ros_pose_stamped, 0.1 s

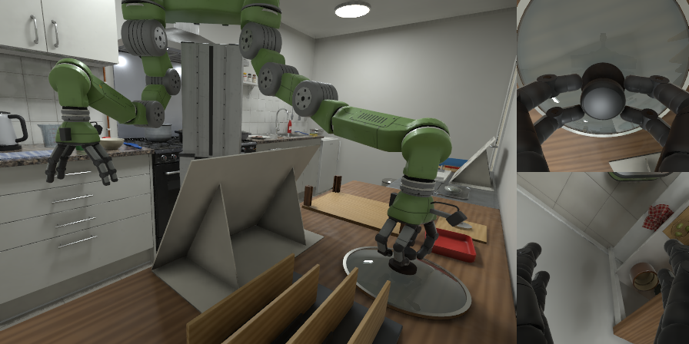R 384 -251 1002, 0 0 -100, 0 100 0, 126, tips 18 -74 147, 18 74 147, -18 74 147, -18 -74 147. L 531 542 899, 0 0 -100, 51 -86 0, 38, tips 19 27 130, 18 -27 131, -18 -27 130, -18 27 130. Base. Camera 1047 226 1192, -97 -1 -22, -2 100 4
right_pose: {position: {x: 0.3838, y: -0.2509, z: 1.0018}, orientation: {x: 0.000, y: -1.000, z: 0.000, w: 0.001}}
right_gripper: {position: 0.1261}
right_thumb: {thumb_x: 0.0184, thumb_y: -0.0738, thumb_z: 0.1467}
right_index: {index_x: 0.0184, index_y: 0.0736, index_z: 0.1467}
right_middle: {middle_x: -0.0184, middle_y: 0.0736, middle_z: 0.1467}
right_ring: {ring_x: -0.0184, ring_y: -0.0736, ring_z: 0.1467}
left_pose: {position: {x: 0.5312, y: 0.5422, z: 0.8986}, orientation: {x: -0.964, y: -0.265, z: 0.001, w: 0.001}}
left_gripper: {position: 0.0384}
left_thumb: {thumb_x: 0.0186, thumb_y: 0.0272, thumb_z: 0.1300}
left_index: {index_x: 0.0184, index_y: -0.0273, index_z: 0.1305}
left_middle: {middle_x: -0.0184, middle_y: -0.0271, middle_z: 0.1304}
left_ring: {ring_x: -0.0184, ring_y: 0.0268, ring_z: 0.1304}
base: {forward: 0.0000, left: 0.0000, turn_left: 0.000}

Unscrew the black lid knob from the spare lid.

right_pose: {position: {x: 0.3836, y: -0.2510, z: 1.0019}, orientation: {x: 0.000, y: -1.000, z: -0.001, w: 0.000}}
left_pose: {position: {x: 0.5315, y: 0.5427, z: 0.8992}, orientation: {x: -1.000, y: -0.005, z: 0.002, w: 0.001}}
left_gripper: {position: 0.0288}
left_thumb: {thumb_x: 0.0186, thumb_y: 0.0223, thumb_z: 0.1300}
left_index: {index_x: 0.0184, index_y: -0.0221, index_z: 0.1305}
left_middle: {middle_x: -0.0184, middle_y: -0.0222, middle_z: 0.1304}
left_ring: {ring_x: -0.0184, ring_y: 0.0216, ring_z: 0.1304}
